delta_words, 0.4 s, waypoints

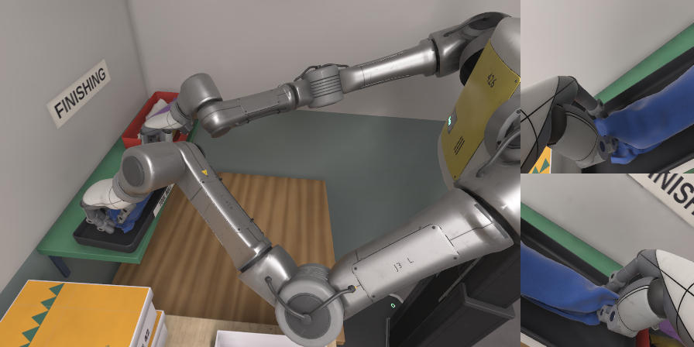R -253 516 634, -10 99 -1, -98 -10 17, 0, tips 19 51 132, 28 65 137, 6 55 133, -11 54 132. L -289 516 417, -9 99 6, 98 10 -14, 0, tips 18 -47 132, 25 -61 136, 6 -59 135, -11 -54 131. Base. Camera 885, 3 66 75, 100 -4 0

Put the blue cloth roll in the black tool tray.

R left 5 down 7 away 1 tipaway 0t502519491i494480492m500498499r500500500 L left 4 down 6 tipaway 0t502479490i497518493m500508496r500500500 B500500500
